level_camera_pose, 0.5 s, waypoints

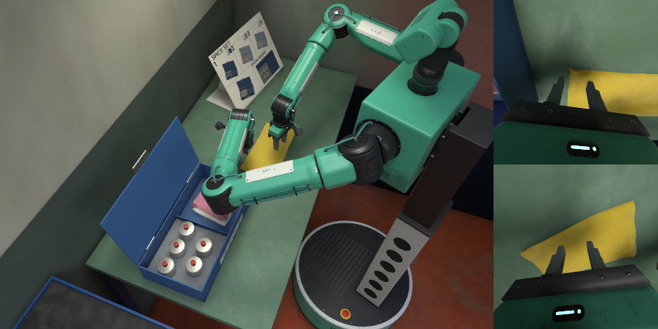R 129 1209 1069, 1 100 1, -63 1 -78, 42. L -26 1213 1008, 2 100 0, 52 -1 86, 42. Base. Camera 2135, -1 78 62, 100 1 0
R532802517501600501437501422042 L494803502502600500552499586042 B500500500

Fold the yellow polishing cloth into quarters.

R521808492499600504458503409042 L495809501503600502541497591042
